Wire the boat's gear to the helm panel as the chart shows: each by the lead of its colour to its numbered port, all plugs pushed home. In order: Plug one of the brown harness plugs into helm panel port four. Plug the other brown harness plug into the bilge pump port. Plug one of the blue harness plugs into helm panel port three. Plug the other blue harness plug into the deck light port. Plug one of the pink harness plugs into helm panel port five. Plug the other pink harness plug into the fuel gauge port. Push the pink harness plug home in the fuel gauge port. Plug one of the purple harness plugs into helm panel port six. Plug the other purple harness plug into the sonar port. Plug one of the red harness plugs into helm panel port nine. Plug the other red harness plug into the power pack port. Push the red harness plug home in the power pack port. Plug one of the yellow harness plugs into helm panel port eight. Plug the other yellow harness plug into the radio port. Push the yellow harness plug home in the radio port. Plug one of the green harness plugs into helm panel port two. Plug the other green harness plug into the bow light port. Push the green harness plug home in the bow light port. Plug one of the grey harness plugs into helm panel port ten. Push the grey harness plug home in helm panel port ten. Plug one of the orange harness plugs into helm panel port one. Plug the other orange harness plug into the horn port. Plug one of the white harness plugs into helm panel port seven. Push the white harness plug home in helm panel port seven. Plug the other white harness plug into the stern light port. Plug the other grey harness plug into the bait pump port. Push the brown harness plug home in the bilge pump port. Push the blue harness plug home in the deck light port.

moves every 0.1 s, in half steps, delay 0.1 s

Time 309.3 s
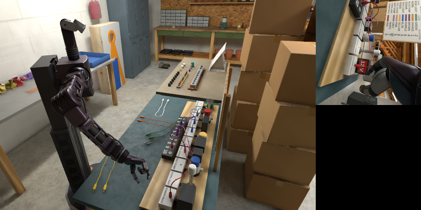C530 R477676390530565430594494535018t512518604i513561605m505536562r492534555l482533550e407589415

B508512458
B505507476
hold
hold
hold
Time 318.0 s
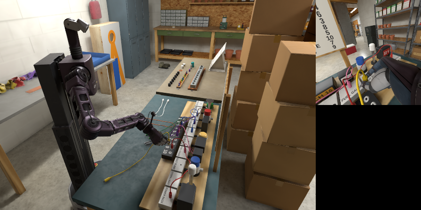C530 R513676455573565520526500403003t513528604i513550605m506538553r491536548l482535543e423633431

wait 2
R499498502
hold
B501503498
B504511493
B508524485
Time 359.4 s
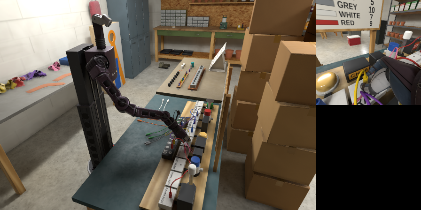C530 R546694482556580522535501406008t513525605i513553605m505537562r492534555l482533550e447645505

Rt500504500i501495500
Rt500505500i500499500
Rt500503500
Rt500507498i501491498m500500499
Rt501513495i503484495m500500497r500500498l500500498
Rt501517493i503480492l501500498
Rm500500497r500500497
Rm500500497l501500498
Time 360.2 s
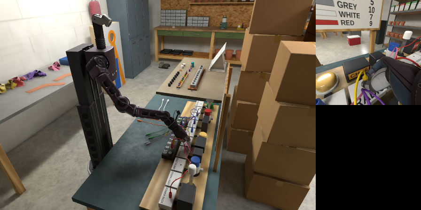C530 R546694482556580522535501406002t513528604i513549606m506537560r492534553l482533548e447645505

Rt502517494r500500498
Rm500500497r500500498l500500498
hold
Rm500500498r500500498l500500498
Rt502518494i503481493m500500498r500500498
R498496503
R498494503t502518493i502481491m500500498r500501498l500501499
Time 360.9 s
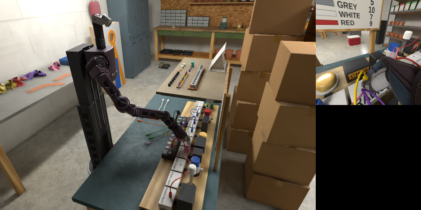C530 R546694482556580522535501406002t513529604i516549606m506537555r492533549l482533545e447645505

R499490502t502519493i500480491
R499486502
R499484502
R498484503
R496486502t503516494i503482493r499501499l500501499
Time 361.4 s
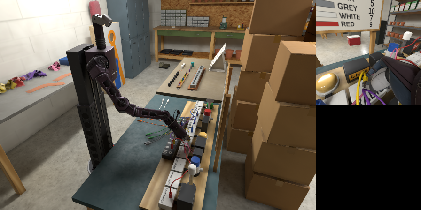C530 R546692482557579522535501406001t511529604i513549606m506537553r492534548l482534544e446645504

R497490500t502511497i502487496m500501499
R499490502t502509498i502489497m500501500
R499490502r500501500
R499488502t503510497m500500501
R499490502t503511497i502488496
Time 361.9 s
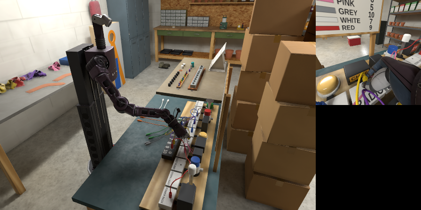C530 R546690482557580522535501406003t511528605i513549606m506538553r491535547l482535543e446644503

R498492503
R498496503
hold
hold
R502506497502500501500
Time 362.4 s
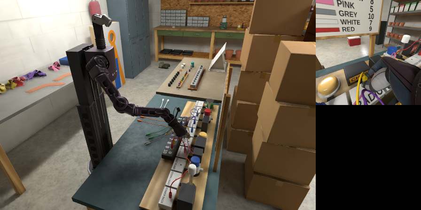C530 R546689482557579522535501406003t511528605i514549606m506538553r492536547l482535543e445644502

R504512491503500502500
R504514491504500501500
R500512497503500502500
R501506508502500501500
R504502518
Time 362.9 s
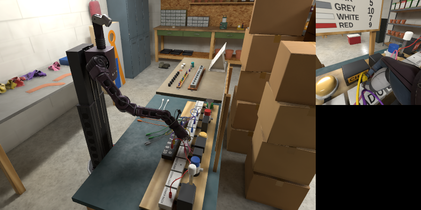C530 R546692481555580524535504407003t511528605i514549606m506538553r492536547l482535543e448643504

R507498525
R509498526
R509498526
R507498525
R507498525
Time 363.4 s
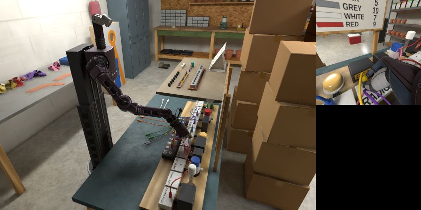C530 R549692487555580524536504407003t511528605i514549606m506538553r492536547l482535543e450644507

R507498525
R509498526e508498506
R508498523e507498507
R502498514e505498503
hold
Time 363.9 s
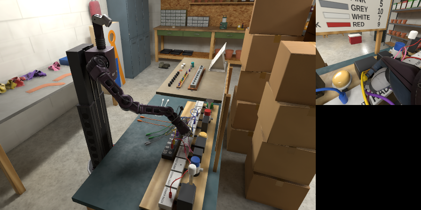C530 R551692492555580524535504407003t511528605i514549606m506538553r492536547l482535543e452644509

R495496494
R492494487
R488486479
R483480473
R479480463
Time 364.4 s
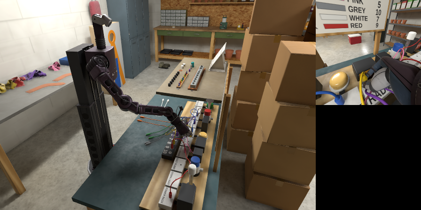C530 R549690487555580524535504407003t511528605i514549606m506538553r492536547l482535543e449644506

R477486459
R485492472
hold
hold
hold
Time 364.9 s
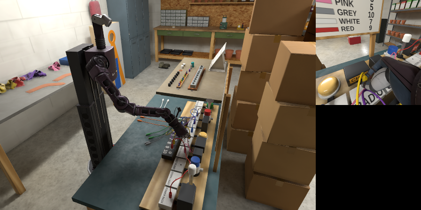C530 R546688481555580524535504407003t511528605i514549606m506538553r492536547l482535543e447643502

hold
R499504502502500501500
R499512502504500501500
R499514502
R499512502
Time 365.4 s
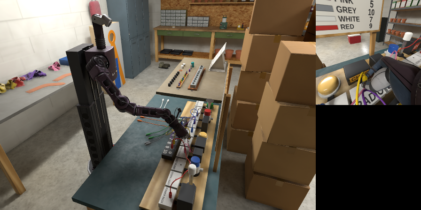C530 R546690482555579526536506407003t511528605i514549606m506538553r492536547l482535543e447643503

R499510502
R499508502
R499508502
R498508503
R498504503
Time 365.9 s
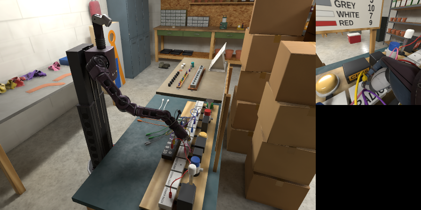C530 R546693482555579526536506407003t512528605i514549606m506538553r492536547l482535543e448643504

hold
Rt502513496i502487495
Rt501515495i502485494
R499502502t502519493i503481492
R498506503t503527489i504474487
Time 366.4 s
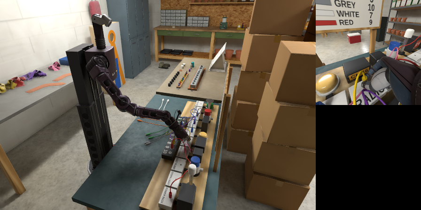C530 R546693481555579526535506407003t512528605i513548606m506538553r492536547l482535543e448643504

R498512503t504530486i506471484
R497516505m500500499
R497518505500500503500
R497520505
R497522508
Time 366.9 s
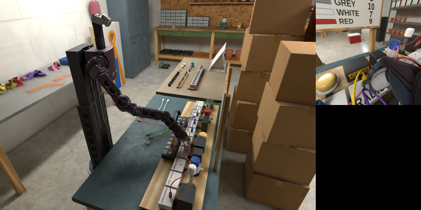C530 R546694482555579526536506407001t513529605i514548606m506538553r492536547l482535543e449644505

R497522508
R499522509
hold
hold
R497524505t504530486i506469483
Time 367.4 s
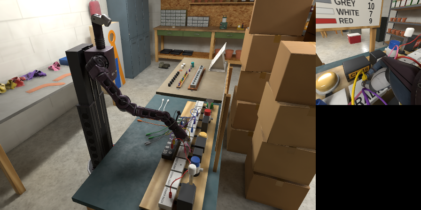C530 R546695482556579526535505407001t513529604i514549606m506538553r492536547l482535543e449644505

R495526504t504531485i506468482
R495528504
R497524508t504531484
hold
hold
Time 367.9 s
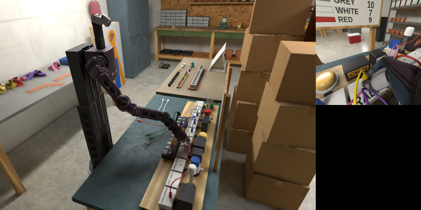C530 R545696482556579525535505407001t513530604i514549606m506538553r492536547l482535543e449644506

hold
hold
hold
hold
hold
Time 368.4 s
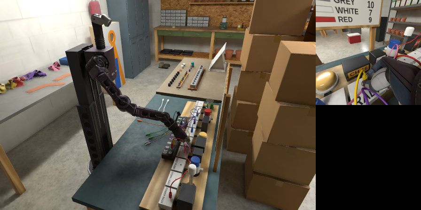C530 R545696482556579525535505407001t513530604i514549606m506538553r492536547l482535543e449644506

R499510504t503526488i505471485m500500501
R500498503t501511495i502487494m500500503r500498502l501499503
R502498501t500495500i500504499m500499507r500499505l501498506
R500498503t500491500i499510499m500499508r500499507
Rt500490500i498511499
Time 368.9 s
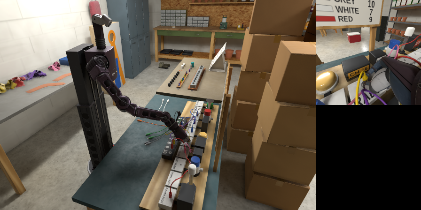C530 R546695482554580526535506407006t513525604i514553605m506537559r492534552l483533548e448644505

Rt500492500i499508500m499499503r500500503
Rt500496500i500502500m499500501l500500501
Rm500500501l500500501
hold
R497496500t500498500i500501500
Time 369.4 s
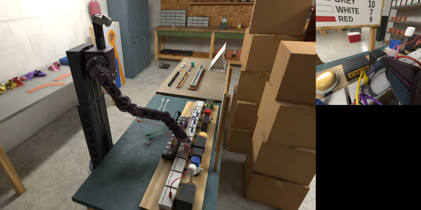C530 R546695482554580526535506407017t513519604i513559605m505537562r492534555l482533550e448644505

R488482496
R479466492
R468450487e456494451
R460442487e449488447
R451446497
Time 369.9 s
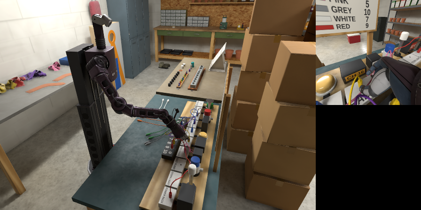C530 R540687479554580526535506407018t513517604i513561605m506537562r492534555l482533550e440643497

R444452509t500499501
R440456519
R443458518
R462474512
Rt500501499
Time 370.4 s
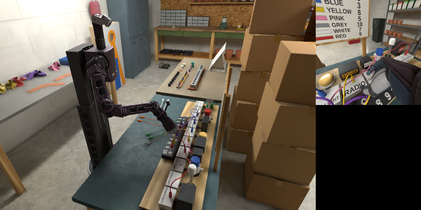C530 R527676482555580526535506407019t513517605i513561605m506537562r492534555l482533550e427642488

hold
hold
hold
hold
B500502500
B502509500
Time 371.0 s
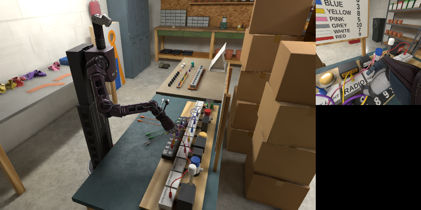C530 R527676482554580526535506407018t513518604i513561605m506537562r492534555l482533550e427642488

B504520500
B506532500
B508542500
B509551499
R500498503 B511558499
